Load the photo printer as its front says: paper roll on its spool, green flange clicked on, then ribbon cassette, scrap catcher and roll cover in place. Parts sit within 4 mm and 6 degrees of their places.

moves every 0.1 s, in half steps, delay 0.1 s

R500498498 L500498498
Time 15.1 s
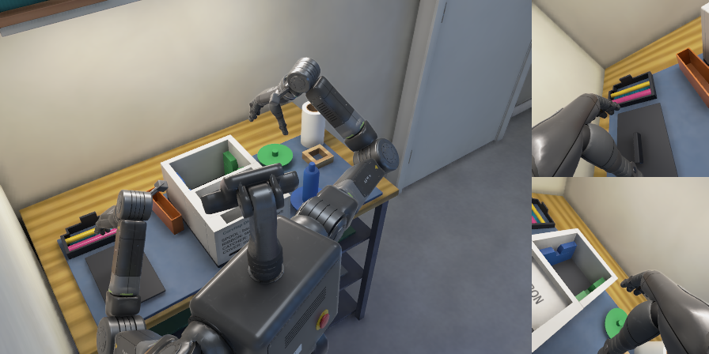C543 R503730551500600500420500560096t515488623i521606624m504606625r487607622l472604602e575732514 L406765476500600500580500440096t515512623i521394624m504394625r487393622l472396602e417769403

R500492496 L500492498
R500478496e496490500 L500478498e517486506
R502460496e494474501 L500460496e529472507
R502446498e496458500 L502446498e531460508
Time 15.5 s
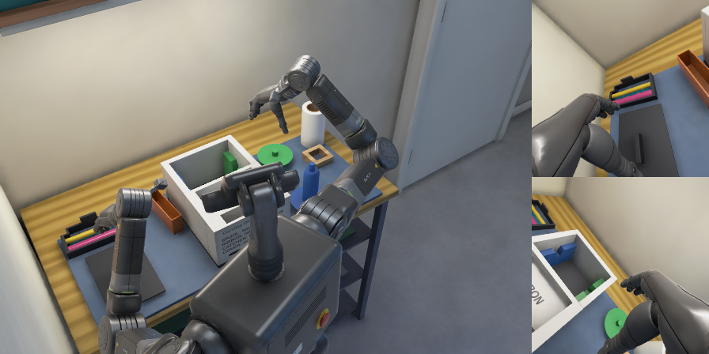C543 R503724551500600500420500560096t515488623i521606624m504606625r487607622l472604602e575729514 L407759476500600500580500440096t515512623i521394624m504394625r487393622l472396602e420766404

R500446498e500450500 L502448496e525458509
R498448498e502452500 L500452498e521458508
R498456498e500460498 L498458498e521462504
R498458498e498464498 L498460498e521462504
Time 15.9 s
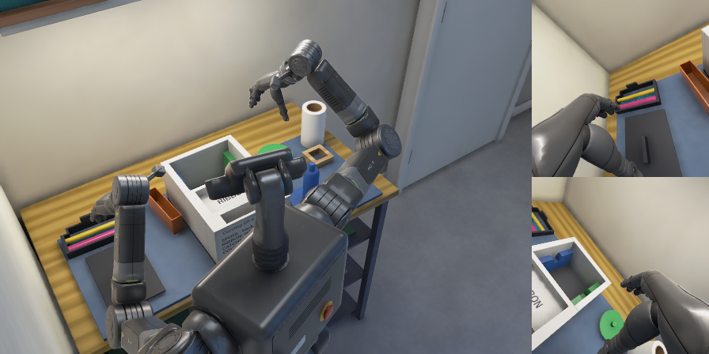C543 R503715551500600500420500560096t515488623i521606624m504606625r487607622l472604602e575718514 L407750476500600500580500440096t515512623i521394624m504394625r487393622l472396602e425757406

R498462498e496468498 L500462498e523464503
R498472498e492482499 L500474498e526472501
Re492498501 Le522488501
L500498498
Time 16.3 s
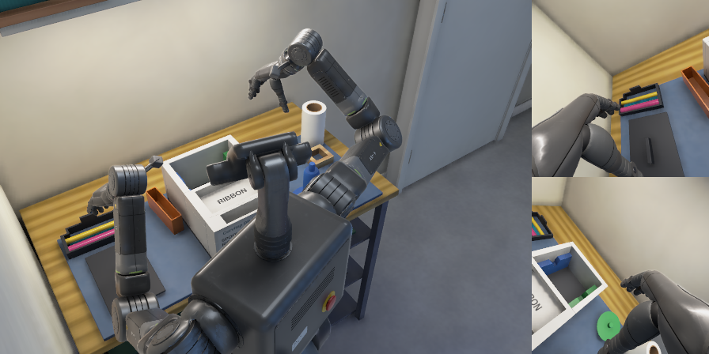C543 R503710551500600500420500560096t515488623i521606624m504606625r487607622l472604602e574714514 L407745476500600500580500440096t515512623i521394624m504394625r487393622l472396602e429752406

hold
hold
hold
hold
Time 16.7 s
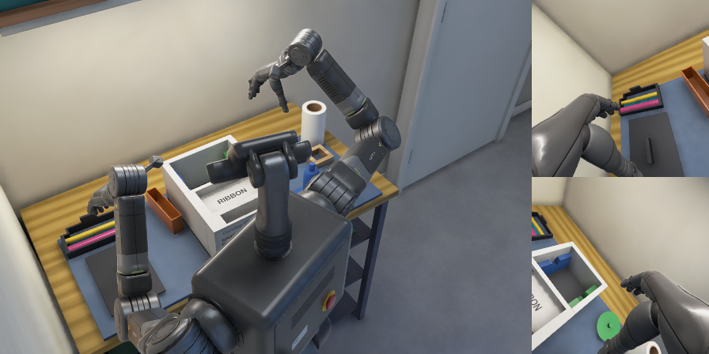C543 R503710551500600500420500560096t515488623i521606624m504606625r487607622l472604602e574714514 L407745476500600500580500440096t515512623i521394624m504394625r487393622l472396602e429752406

B499498500
B497494499
B495488498
B492482497
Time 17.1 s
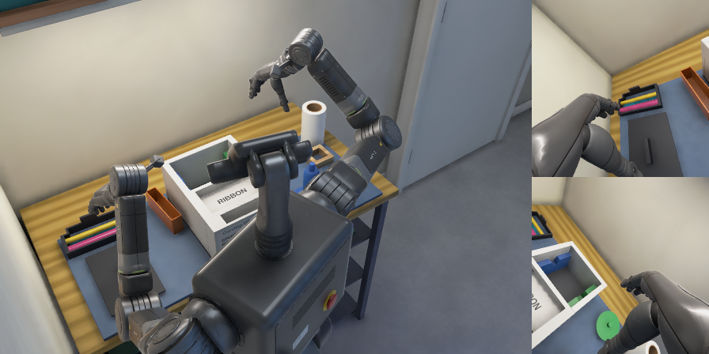C543 R506710553500600500420500560096t515488623i521606624m504606625r487607622l472604602e576714516 L410745478500600500580500440096t515512623i521394624m504394625r487393622l472396602e432752408

B489476497
B487471496
B485465496
B483461495
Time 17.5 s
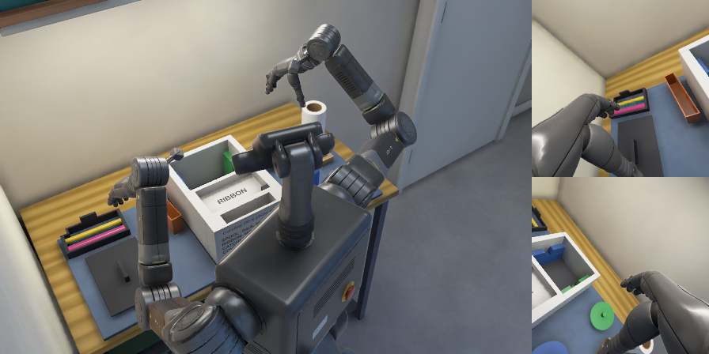C543 R519710559500600500421500561096t515488623i521606624m504606625r487607622l472604602e590714521 L422745485500600500579500439096t515512623i521394624m504394625r487393622l472396602e444752415

B481457494
B479454493
B478450493
B477447493
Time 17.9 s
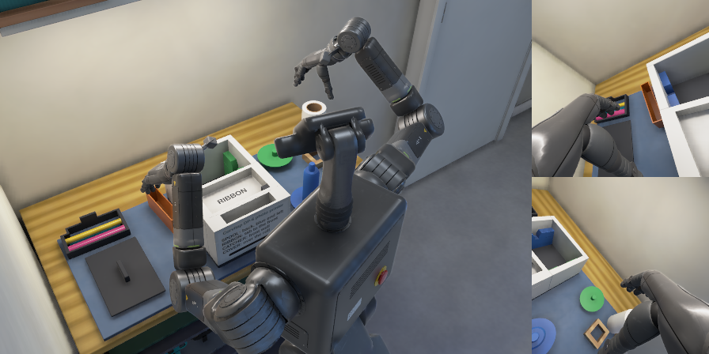C543 R542710570500600500422500563096t515488623i521606624m504606625r487607622l472604602e611714530 L443745498500600500578500437096t515512623i521394624m504394625r487393622l472396602e464752427

B476445493
B474444493
B474444492
B474443492
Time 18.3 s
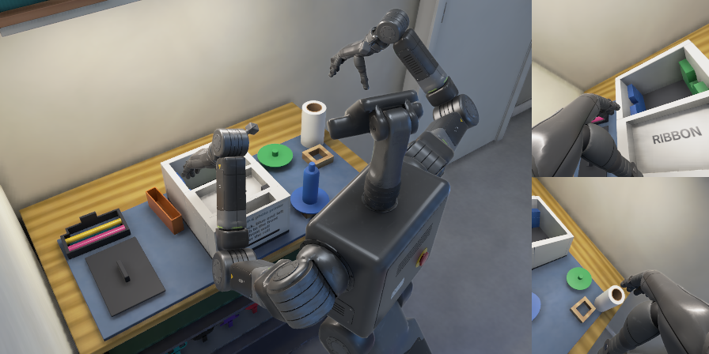C543 R569710582500600500424500564096t515488623i521606624m504606625r487607622l472604602e638714541 L469745512500600500577500436096t515512623i521394624m504394625r487393622l472396602e488752441

B475443492
B476445493
B476446493
B477448493
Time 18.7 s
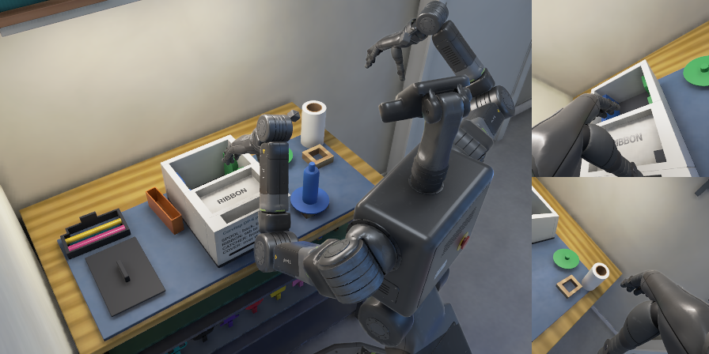C543 R597710593500600500425500566096t515488623i521606624m504606625r487607622l472604602e665714551 L496745526500600500575500434096t515512623i521394624m504394625r487393622l472396602e513752454

B478451493
B480455494
B482460495
B484463495
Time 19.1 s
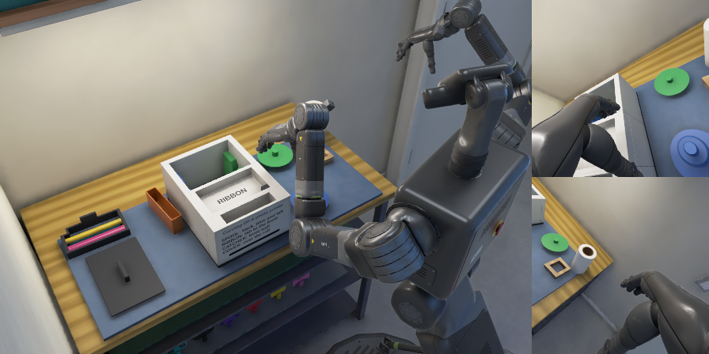C543 R623710603500600500426500568096t515488623i521606624m504606625r487607622l472604602e687714558 L520745537500600500574500432096t515512623i521394624m504394625r487393622l472396602e533752464

B486469496
B488474496
B491480497
B494485498
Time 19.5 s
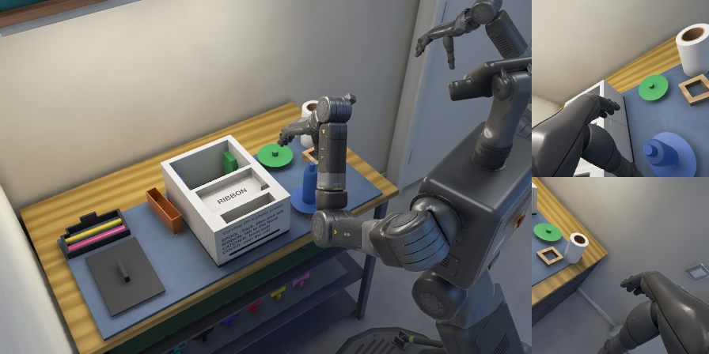C543 R635710607500600500427500568096t515488623i521606624m504606625r487607622l472604602e701714562 L531745543500600500573500432096t515512623i521394624m504394625r487393622l472396602e545752470

B496491499
hold
hold
R494498499 L496498497
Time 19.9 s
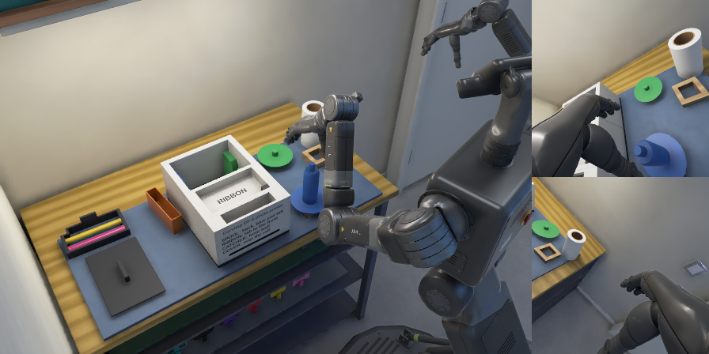C543 R637710608500600500427500569096t515488623i521606624m504606625r487607622l472604602e703714563 L533745543500600500573500432096t515512623i521394624m504394625r487393622l472396602e547752471

R486506500500498500500 L487494493e483492496
R476518503 L473488491502500502500e458486487
R454534505500494502500 L449480482e430476474
R434546506502492504500 L426472473504502502500e411466460
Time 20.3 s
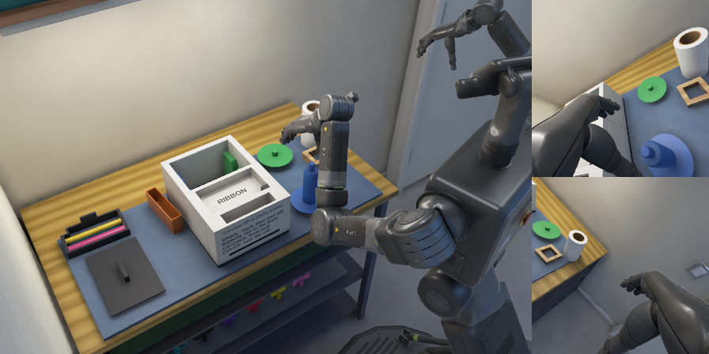C543 R631714609500600500426500567096t515488623i521606624m504606625r487607622l472604602e703713563 L527743542499600500573501432096t515512623i521394624m504394625r487393622l472396602e539750468

R420554508502492504500e477512513 L411468466506502501500e403458449
R414558508502492504500e458532521 L407470463506502503500e404454439
R410552509502492504500e439546526 L407474461504502503500e413456434
R408548509502492502500 L406478459504502502500e436468437
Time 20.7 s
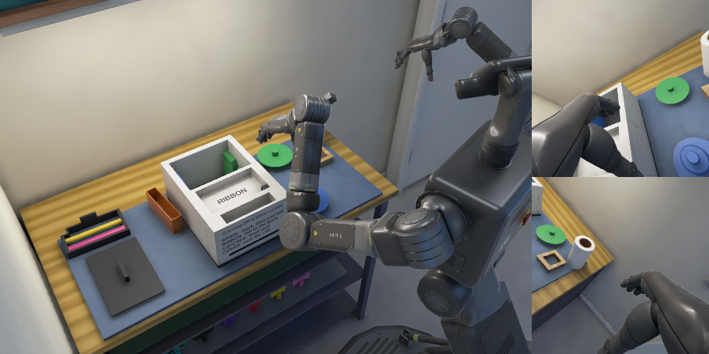C543 R614726611497600501422498562096t515488623i521606624m504606625r487607622l472604602e694719568 L508737535497600504572505431096t515512623i521394624m504394625r487393622l472396602e519741456

R406540509502492502500 L408484457506502501500e457484443
R406536509502494502500 L410488456506502503500
R404534507502494502500 L412494456506500503500
R402530508 L419500459504500502500
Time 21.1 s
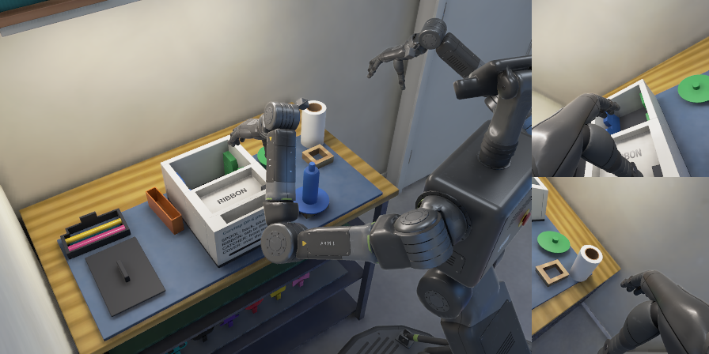C543 R594734613497600501419497558096t515488623i521606624m504606625r487607622l472604602e676727572 L489735526495600508571509430096t515512623i521394624m504394625r487393622l472396602e512738444

R400530508502496500500 L436502467504502502500
R402528510 L457502479
R402528510500498500500 L480500488
R405526511500498500500
